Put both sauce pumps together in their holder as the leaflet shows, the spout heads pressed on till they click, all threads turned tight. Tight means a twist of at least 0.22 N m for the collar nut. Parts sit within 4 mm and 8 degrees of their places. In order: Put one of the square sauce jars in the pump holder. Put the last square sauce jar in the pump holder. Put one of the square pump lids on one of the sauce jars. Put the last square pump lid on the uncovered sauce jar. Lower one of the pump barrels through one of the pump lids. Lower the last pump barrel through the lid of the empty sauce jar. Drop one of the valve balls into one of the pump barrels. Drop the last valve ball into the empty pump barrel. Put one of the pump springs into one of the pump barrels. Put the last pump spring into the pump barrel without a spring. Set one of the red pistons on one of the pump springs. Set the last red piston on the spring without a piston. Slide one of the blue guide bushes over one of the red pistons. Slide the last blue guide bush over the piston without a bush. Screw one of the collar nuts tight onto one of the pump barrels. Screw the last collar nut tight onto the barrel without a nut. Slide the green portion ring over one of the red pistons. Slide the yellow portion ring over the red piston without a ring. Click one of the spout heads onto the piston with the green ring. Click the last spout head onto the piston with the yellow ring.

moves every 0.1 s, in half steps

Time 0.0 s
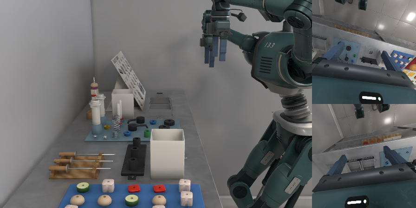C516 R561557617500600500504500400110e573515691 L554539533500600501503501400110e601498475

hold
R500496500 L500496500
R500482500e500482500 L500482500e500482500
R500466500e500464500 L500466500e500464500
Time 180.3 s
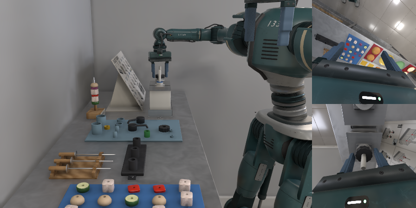C516 R502577649500600500405500467056e577525658 L557517422500600501528500404110e622491399

R500500500500384500500e499506499
R500500500500386500500
R500500500500386500500
R501502501499392499500
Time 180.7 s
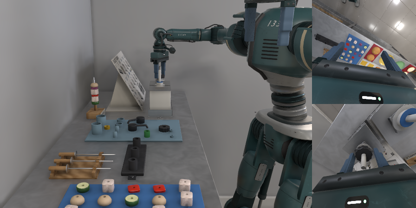C516 R502577650500600500460500408056e577525658 L557517422500600501528500404110e623491399

R500500500500430500500
R500500500500472500500
hold
hold
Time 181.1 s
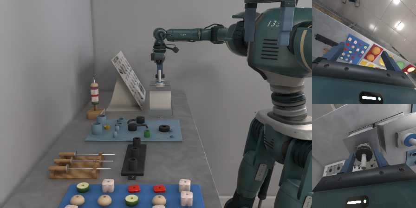C516 R502577650500600500490500400056e577525658 L557517421500600501528500404110e623491399

R500500500500502500485
hold
hold
hold
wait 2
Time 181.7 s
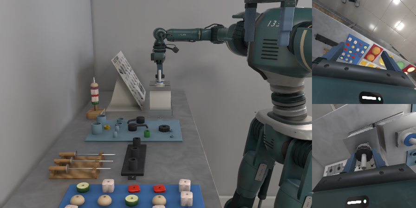C516 R502577650500600500490500401045e577525658 L557517421500600501528500404110e623491399

hold
hold
R500500500500508500500
R500500500500546500500
R500500500500586500500e500502500
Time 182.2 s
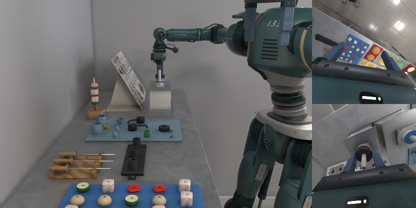C516 R502577650500600500485500401045e577525658 L557517421500600501528500404110e623491399

R500500500500610500500
R500500500500614500500
R500500500500616500500e499504499
R500500500500616500500
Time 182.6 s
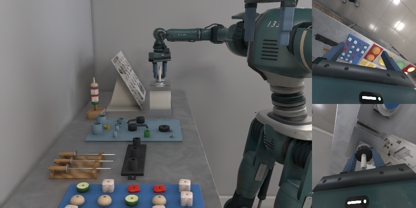C516 R502577650500600500414500448045e577525658 L557516421500600501528500404110e622491399

R499500501501616499500
R500500500503616500500
R500500500503616500500e503502500
R501500501501614501500
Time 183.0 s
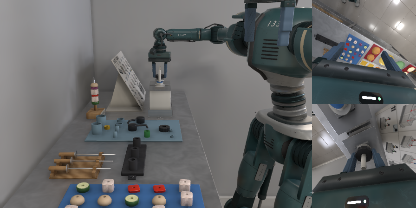C516 R501577650500600500404500528045e577525658 L557517421500600501528500404110e622491399

R501500501500614500500
R500500500500616500500e499506499
R500500500500616500500
R500500500500616500500
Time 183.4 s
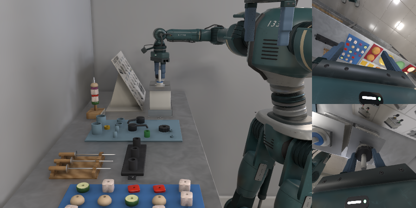C516 R501577650500600500446500584045e577526658 L557516421500600501528500404110e622491399

R500500500501614499500
R500500500501616499500
R500500500503616500500e499506499
R500500500501616501500
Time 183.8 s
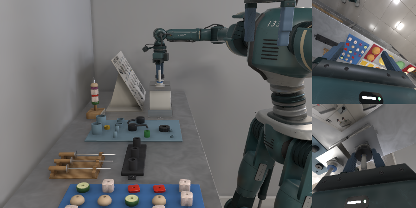C516 R501578650500600500525500597045e577525658 L557517421500600501528500404110e623491399

R500500500500616500500
R500500500500616500500
R500500500501616499500
R500500500501614499500e499506499
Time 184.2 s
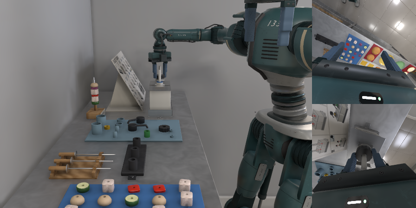C516 R501578650500600500593500538045e577525658 L557517421500600501528500404110e623491399

R500500500500614500500
R500500500500616500500
R500500500500616500500
R500500500500614500500
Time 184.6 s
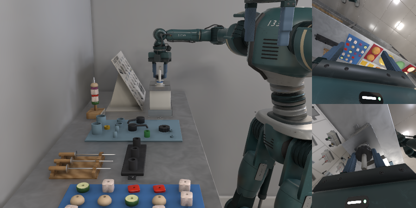C516 R501578650500600500594500467045e577526658 L557517421500600501528500404110e623491399

R500500500500614500500e500502500
R500500500501608499500
R500500500501570499500
R500500500500528500500
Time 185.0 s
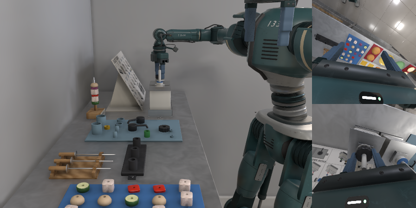C516 R501578650500600500545500411045e577525658 L557517421500600501528500404110e622491399

hold
hold
R500500500500500500511
hold
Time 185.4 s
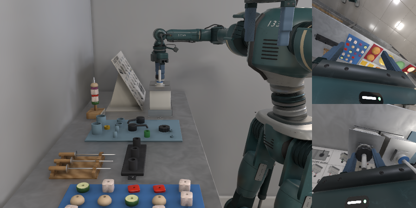C516 R502578650500600500540500408045e577525658 L557517421500600501528500404110e622491399

hold
hold
R500500500500492500500
R500500500500454500500
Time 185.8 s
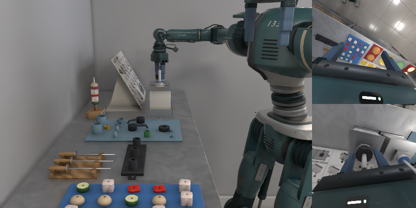C516 R502578650500600500542500409056e577525658 L557517421500600501528500404110e622491399

R500500500500412500500e499506499
R500500500500390500500
R500500500500386500500
R500502500500386500500
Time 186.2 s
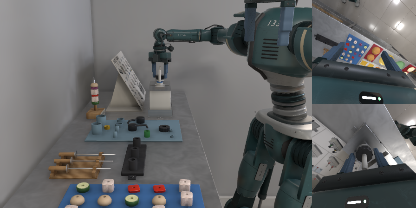C516 R502578650500600500590500457056e577526658 L557517422500600501528500404110e623491399

R499500499500384500500
R500500500499384499500e500502500
R500500500499384499500
R500500500500386500500
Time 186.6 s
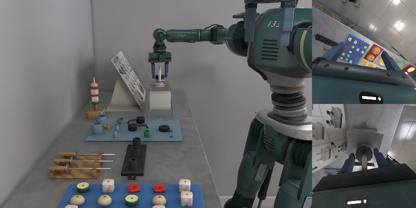C516 R502578650500600500596500528056e577526658 L557517421500600501528501404110e622492399

R500498500499386501500
R500500500499386501500e501506499
R500500500499384499500
R500500500500384500500
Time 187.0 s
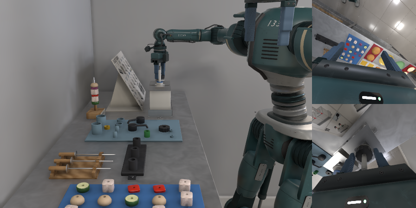C516 R501578650500600500545500589056e577526658 L557516421500600501528500404110e623491399

R501502501500384500500
R500500500500386500500e500502500
R500498500500386500500
R500500500499386499500
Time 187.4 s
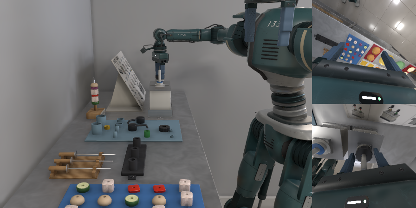C516 R501578650500600500456500590056e577525658 L557517421500600501528500404110e622491399

R500500500499384499500
R500500500499384501500e499506499
R500500500499386501500
R500500500500386500500
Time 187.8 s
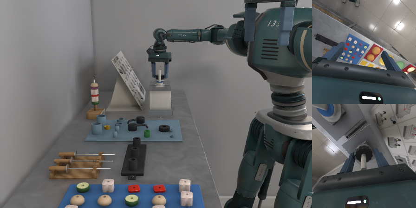C516 R501578650500600500404500529056e577526658 L557516421500600501528500404110e623491399

R500502500500384500500
R500500500499384499500
R500500500499386499500e499506499
R500500500500386500500
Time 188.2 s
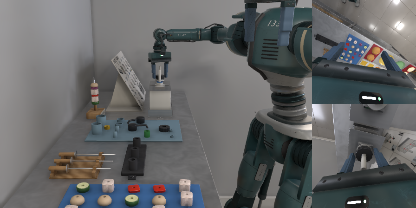C516 R502578650500600500409500458056e577525658 L557517421500600501528500404110e623491399

R500500500500386500500
R501500501500384500500
R500498500500392500500
R500500500500430500500
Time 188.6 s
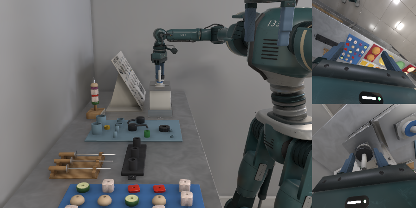C516 R502578650500600500469500405056e578525658 L557517421500600501528500404110e623491399

hold
hold
R500500500500500500500
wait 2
R500500500500500500485
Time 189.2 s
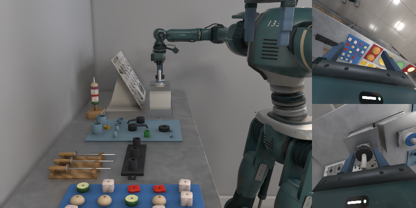C516 R501578650500600500489500401056e577524658 L557517421500600501528500404110e623491399

hold
hold
hold
R500500500500508500500
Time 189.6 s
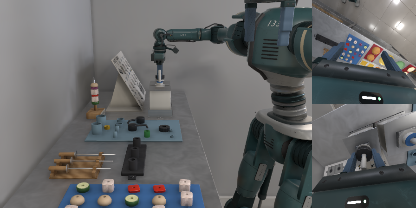C516 R501578650500600500489500401045e577524658 L557517421500600501528500404110e623491399

R500500500500546500500e499508499
R500500500500588500500
R500500500500610500500
R500500500500614500500
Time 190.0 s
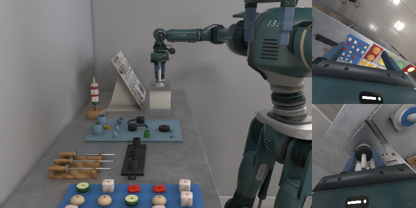C516 R502578650500600500450500413045e577525658 L557517422500600501528500404110e623491399

R500500500500614500500
R500500500500616500500e503504500
R500500500500616500500
R500500500500616500500
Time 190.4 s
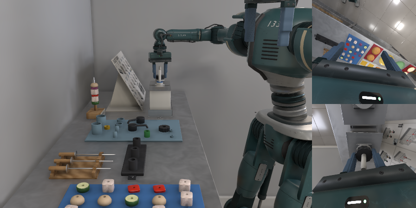C516 R502578650500600500403500477045e577525658 L557517421500600501528500404110e622491399

R500500500501614499500e499504499
R500500500501614499500
R500500500501616501500
R500502500501616501500
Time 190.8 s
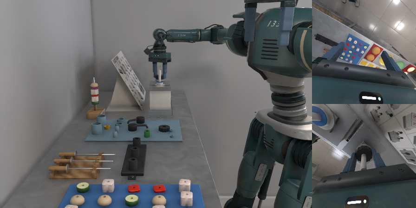C516 R501578650500600500423500564045e577525658 L557517422500600501528500404110e622491399

R500502500500616500500
R500500500501616499500e499506499
R500500500501616499500
R500502500501614499500
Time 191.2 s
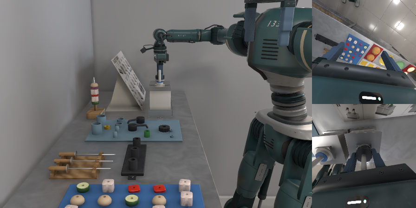C516 R501578650500600500495500600045e577526658 L557517422500600501528500404110e622491399

R500502500500614500500
R500502500501610501500
R500502500500586500500
R500500500501558499500
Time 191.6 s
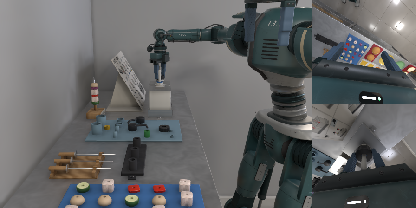C516 R501578650500600500559500581045e578525658 L557517421500600501528500404110e622491399

R500500500501542499500e496506498
R500500500500538500500
R500502500500538500500
R500502500500542500500
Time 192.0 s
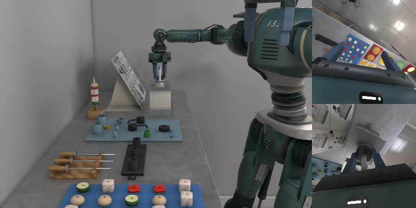C516 R501578650500600500583500555045e577526658 L557517422500600501528500404110e622491399

R500502500500568500500
R500502500500596500500
R500502500500610500500e500502500
R500502500501614499500
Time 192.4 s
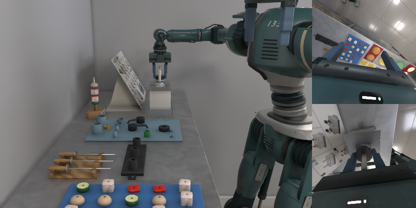C516 R501578650500600500600500498045e578525658 L557517421500600501528500404110e622491399

R500502500501616499500
R500502500500616500500e499504499
R500502500500614500500
R500502500500608500500
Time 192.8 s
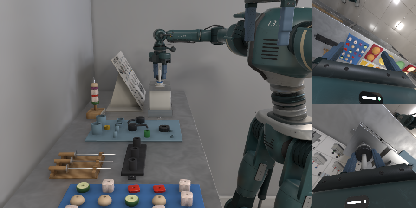C516 R501578650500600500566500425045e577526658 L557516421500600501528500404110e622491399

R500502500500570500500
R500500500499528499500
hold
hold
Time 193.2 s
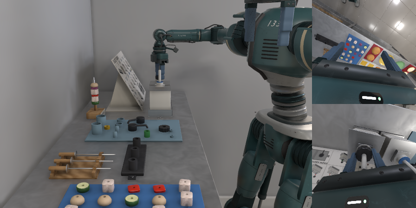C516 R501578650500600500540500408045e577525658 L557517421500600501528500404110e623491399

R500502500500500500511
hold
hold
hold
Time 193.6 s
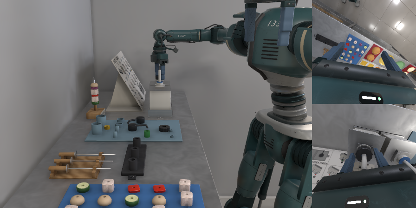C516 R501579650500600500540500408056e577525658 L557517421500600501528500404110e623491399

R500498500500492500500
R500498500500454500500
R500500500500412500500e503504500
R500500500500390500500
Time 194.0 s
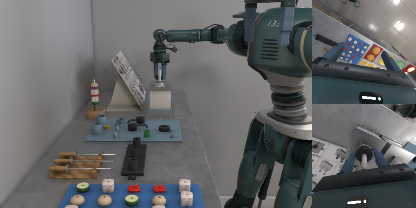C516 R502579650500600500558500419056e577525658 L557517421500600501528500404110e622491399

R500500500500386500500
R500500500500384500500
R500500500497384500500e499504499
R500500500497386500500
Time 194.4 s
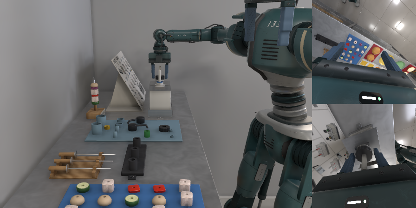C516 R502579650500600500599500487056e577526658 L557517421500600501528500404110e622491399

R500500500500386500500
R500500500500386500500
R499500499500384500500e500500500
R500500500500384500500
